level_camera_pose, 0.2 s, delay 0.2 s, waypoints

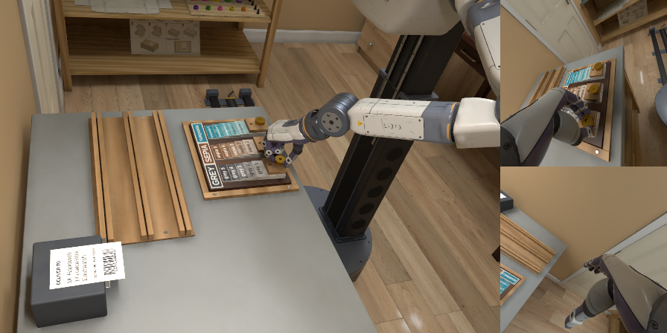R -46 373 1086, 0 100 0, -95 0 -30, 96, tips 15 -12 123, 21 106 124, 4 106 125, -13 107 122, -28 104 102. L 188 681 793, 1 100 0, 80 -1 -60, 18, tips 15 -29 125, 24 -63 125, 6 -60 125, -10 -43 56, -22 -42 51. Camera 731, 11 67 74, 99 -17 0
R488593521500600500405500470096t500500500i500500500m500500500r500500500l500500500 L547670448501600500580499440018t500500500i500500500m500500500r500500500l500500500

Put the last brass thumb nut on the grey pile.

L547670449500600500540500408003t500483495i499508498m500508496
